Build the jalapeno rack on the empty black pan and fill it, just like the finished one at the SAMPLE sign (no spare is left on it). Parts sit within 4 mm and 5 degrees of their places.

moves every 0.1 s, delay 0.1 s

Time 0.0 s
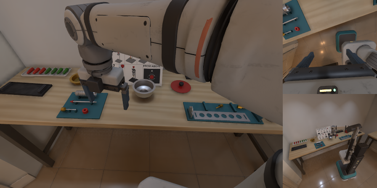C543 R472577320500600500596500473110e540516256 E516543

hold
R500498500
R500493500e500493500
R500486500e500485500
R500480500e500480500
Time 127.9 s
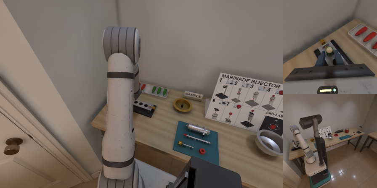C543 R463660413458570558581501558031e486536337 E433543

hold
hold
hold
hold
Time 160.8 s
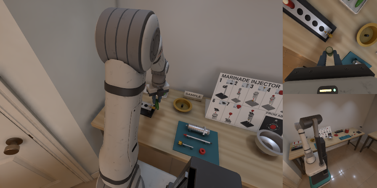C543 R519634377499600507594499533022e491519301 E433543

R472493492515495508500
R469496497514494510500
R469497504514494510500
R470498513515494508500
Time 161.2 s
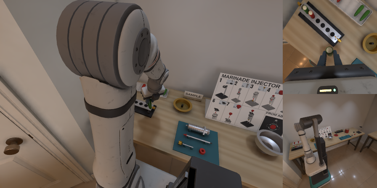C543 R506631374485595528592502540022e487517290 E433543

R471500520516494506500
R473506528515495505500
R474513535513495506500
R474519540512494506500
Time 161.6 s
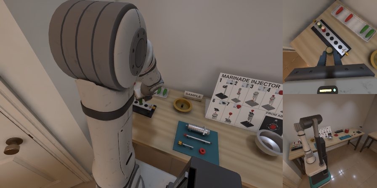C543 R494633384474585547588500547022e488518296 E433543

R474522543511493506500
R475523542510493507500
R478524538509494506500
R486523525506496504500
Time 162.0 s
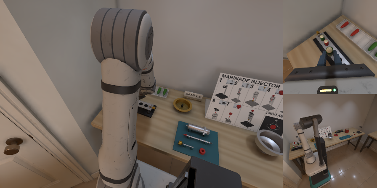C543 R483642401462574555583501556022e492525317 E433543

R494520511503498502500
R498512503
hold
hold
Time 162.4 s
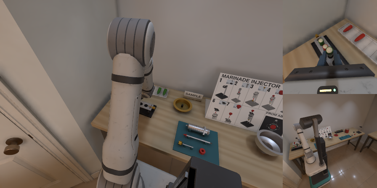C543 R481649406459571557582500558022e493529324 E433543

hold
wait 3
R500501500
R500504500
R500508500
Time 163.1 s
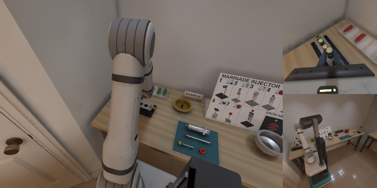C543 R481650406459571557582500558022e494529325 E433543

R500511500
R500514500
R499516500
R499516500
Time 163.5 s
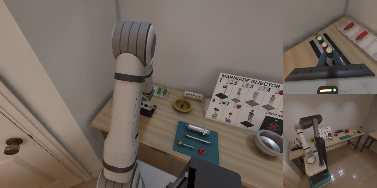C543 R481656406459571557581501558022e495532330 E433543

R500513500
R501508499
R500505500
hold
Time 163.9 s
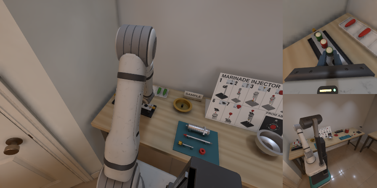C543 R481660406459571557581501558022e496534333 E433543

hold
hold
R501500499500500500509
hold
R500500500
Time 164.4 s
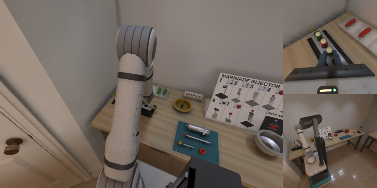C543 R481660405459571557581501558028e496534333 E433543

hold
hold
hold
hold
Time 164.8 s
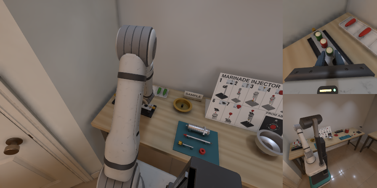C543 R481660406459571557581501558031e496535333 E433543

hold
hold
R500493500
R501485500
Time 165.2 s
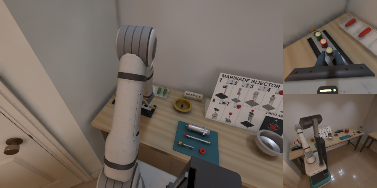C543 R481659405459571557581501558031e495534332 E433543

R505478500499502500500
R511475502497505500500
R523481504494509499500
R534489506491512499500
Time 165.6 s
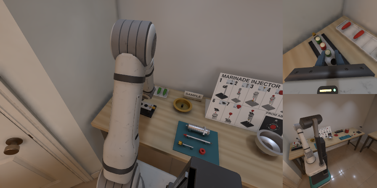C543 R486650406463574557586503552031e495529324 E433543

R539493507490514499500
R539494507489515498500
R538495508489515499500
R536497510490516501500
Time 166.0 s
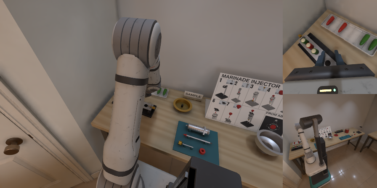C543 R503648410476583551595508532031e498528323 E433543

R533499513490516502500
R530500515491516502500
R529501518492517500500
R528501521493517499500
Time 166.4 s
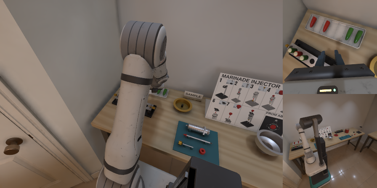C543 R516647416486589544599512507031e501531327 E433543

R525502525495517498500
R523505527495517497500
R521510531492516497500
R520515533489515498500
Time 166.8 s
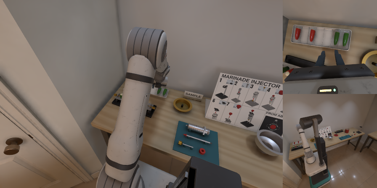C543 R527650428499593537598508482031e503539337 E433543

R519519535488514498500
R517519533488513498500
R513520525491510498500
R508520515495506499500
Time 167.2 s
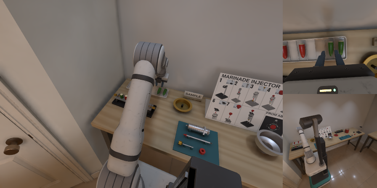C543 R534658442507598520593501464031e506555352 E433543

R503513506
R501504502500501500500
hold
hold
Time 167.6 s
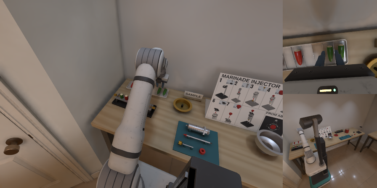C543 R535662444508598518592500461031e506559355 E433543

hold
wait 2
R500503500
R500507500500501500500
R500512500
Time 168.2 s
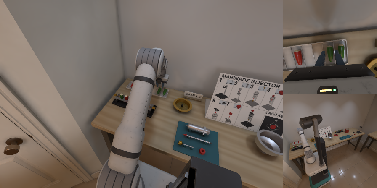C543 R535663444508598518592500461031e507559356 E433543

R500516500500501500500
R500516500
R500514500
R500508500
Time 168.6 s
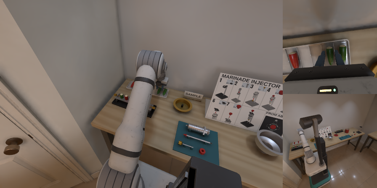C543 R535670444508598518592500460031e507562358 E433543

hold
R500500500
R500500500500500500497
hold
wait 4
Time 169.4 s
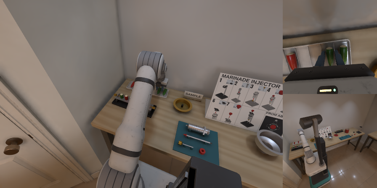C543 R535670444508598518592500460031e507563358 E433543

hold
R500500500500500500497
hold
R500500500500500500497
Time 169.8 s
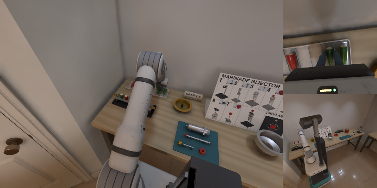C543 R535670444508598518592500460025e507563358 E433543

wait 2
R499499500500500500497
hold
R500500500
hold
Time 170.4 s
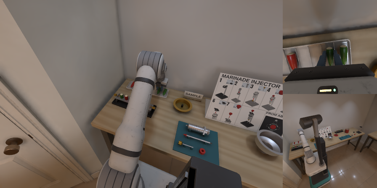C543 R535670444508598518592500460023e507563358 E433543

hold
R500493500
R500486499
R500477494500498500500
R500471488500496500500
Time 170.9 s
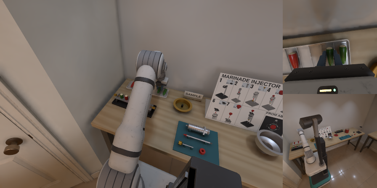C543 R535666443508598518592500460023e507559356 E433543

R501466478500493500500
R502465468500489500500
R502470462500487500500
R502477459500487500500
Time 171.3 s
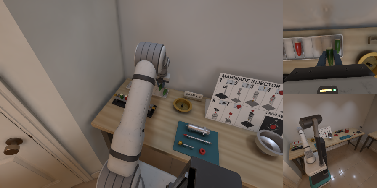C543 R535652432505598520596500472023e506545344 E433543

R502487456500487500500
R502496453500487500500
R502506453499487500500
R502515456499488500500
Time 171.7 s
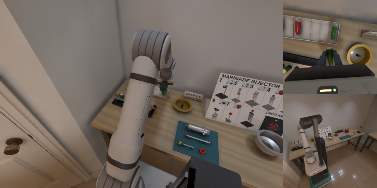C543 R536648413502598521600500492023e506535331 E433543

R502525461499488500500
R501532465500488500500
R501535470500490500500
R501534476499492500500
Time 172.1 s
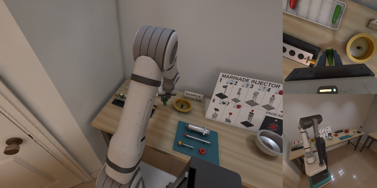C543 R537659396498598521600500509023e509534328 E433543

R501528486499495500500
R501520496
R500512500
R500505501
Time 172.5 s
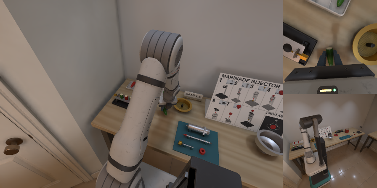C543 R537670391497598520599500515023e512538331 E433543

R500502500
hold
hold
hold
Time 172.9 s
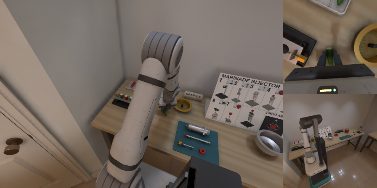C543 R537671391497598520599500515023e513538332 E433543

R500499500500500500508
hold
hold
hold
R499500500499500500500
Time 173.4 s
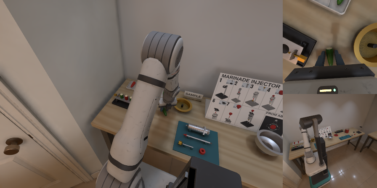C543 R537671391497598520599500515031e513538332 E433543

R499500500495500499500
R499500500490500498500
R500500500486500498500
R500499500483500498500
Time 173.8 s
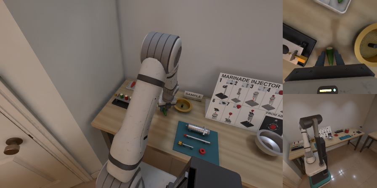C543 R537671391498600510599500515031e511540335 E433543

R501499499482500497500
R500499499482500497500
R500499499482500497500
R500499500483500497500
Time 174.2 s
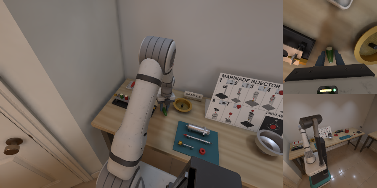C543 R537671391502599483599500515031e510546343 E433543

R500499500483500497500
R500499499482500497500
R500500499482500497500
R500500500483500498500
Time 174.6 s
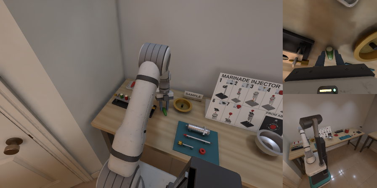C543 R537670391507590458599500515031e509556352 E433543

R500499500483500498500
R500499500484500498500
R499500499488500498500
R500500499493500498500
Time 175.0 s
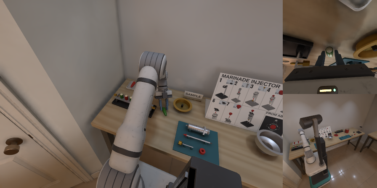C543 R537670391510577437599500515031e509566359 E433543

R500499499497500499500
R500500500
hold
hold
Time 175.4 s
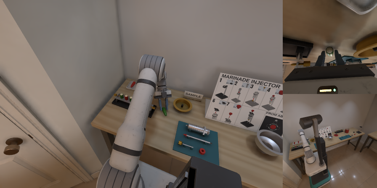C543 R537670391510575434599500515031e509568360 E433543

R500500500500500500497
hold
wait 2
R500499500500500500497
hold
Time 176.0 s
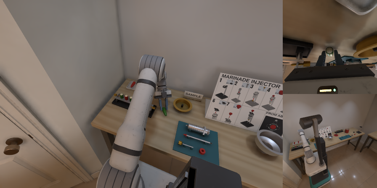C543 R537670391511575434599500515025e509568360 E433543

R500500500500500500497
hold
hold
R500500500500500500497
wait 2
R500493500
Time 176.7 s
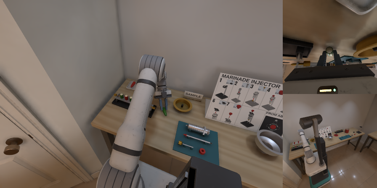C543 R537670391510574434599500515023e509568360 E433543

R499485499
R495476497503499502500
R488471493507498504500
R481468489511496506500
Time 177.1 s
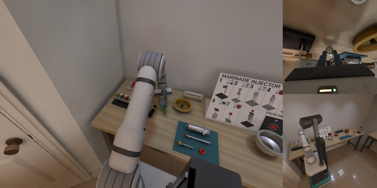C543 R535661389509578438599502517023e507559355 E433543

R475469487514495507500
R474473488516494508500
R476478490516494508500
R480484493515494508500
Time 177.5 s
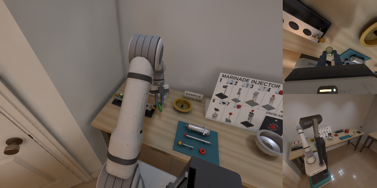C543 R524649384504591458596508526023e501539338 E433543

R483489496515495508500
R486492499516495509500
R487494501516494509500
R487495502516494508500
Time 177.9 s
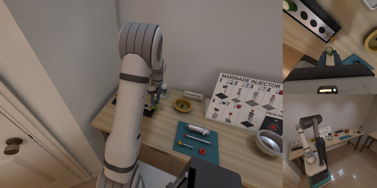C543 R518645383495598480592512537023e498530326 E433543

R486496503516495508500
R486495504516495508500
R487495505516494508500
R487494506516494508500
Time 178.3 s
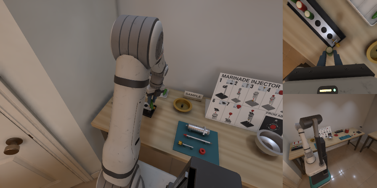C543 R512643385484599503587513548023e497525316 E433543

R486494506515494509500
R486494507515494509500
R486495509516494508500
R484497512517494508500
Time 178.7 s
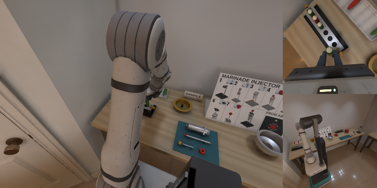C543 R506641388470593524581511558023e497523311 E433543

R481499515516494508500
R478502518516494508500
R476505521516494509500
R475508522516495508500
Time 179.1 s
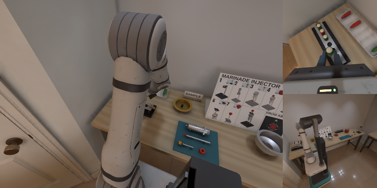C543 R497642396457580541574506567023e498525315 E433543

R477511521514495507500
R484515514509496505500
R493517506
R498511501502500501500
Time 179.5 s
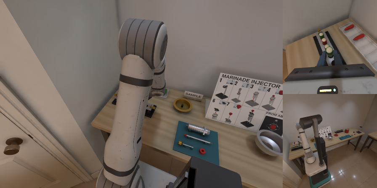C543 R490648402449571549571502571023e500530324 E433543

hold
hold
hold
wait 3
R500502501501500501500
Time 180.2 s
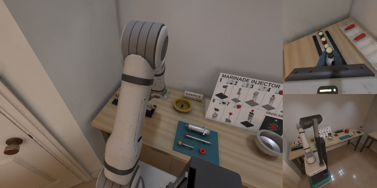C543 R490649402449570550571501571023e501530324 E433543

R500504501502500501500
R499509500503500502500
R499512500503499502500
R500515501502499501500
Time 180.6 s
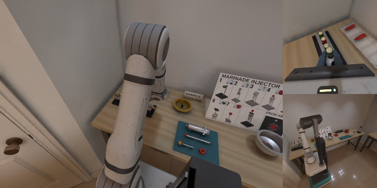C543 R489653402447567552570500571023e503533328 E433543

R500515501501500501500
R499512500
R500508499
R500503500
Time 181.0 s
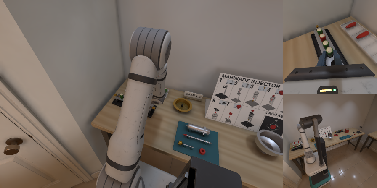C543 R489658402446566553570500571023e505536332 E433543

hold
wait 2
R500500500
R500501500
R500503500
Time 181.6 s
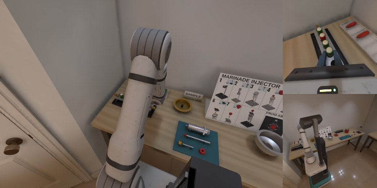C543 R489658402446566553570500571023e505536332 E433543

R500504500
R500504500
R500504500
R500503500
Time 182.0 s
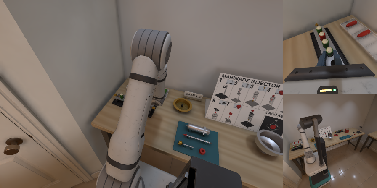C543 R489660402446566553570500571023e506537334 E433543

hold
R500500500
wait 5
R500500500500500500508
hold
hold
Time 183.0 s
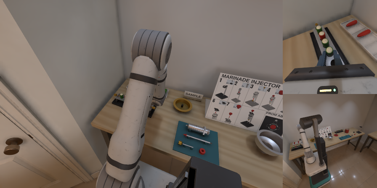C543 R489660402446566553570500571023e506537334 E433543

hold
hold
hold
hold
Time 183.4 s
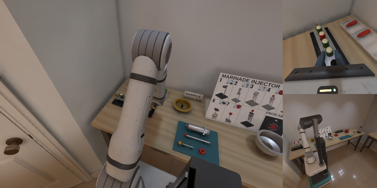C543 R489660402446566553570500571031e506537334 E433543

hold
R500493500
R500486500
R503477503499502499500
R508471508498504499500
